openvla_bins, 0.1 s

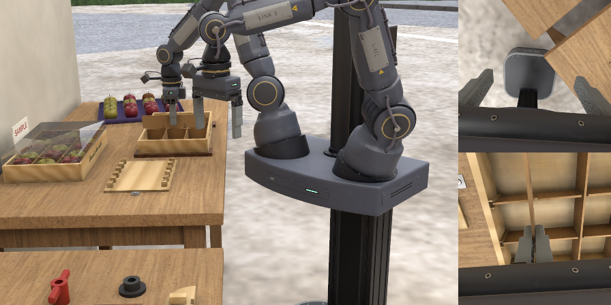R -185 -105 1897, 2 95 30, 1 -30 95, 2. L -26 -56 1292, 3 95 31, -71 -20 68, 110. Base. Camera 578, -3 -95 -31

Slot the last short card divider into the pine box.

128 131 130 128 128 128 1 128 128 128 128 128 128 255 128 128 128
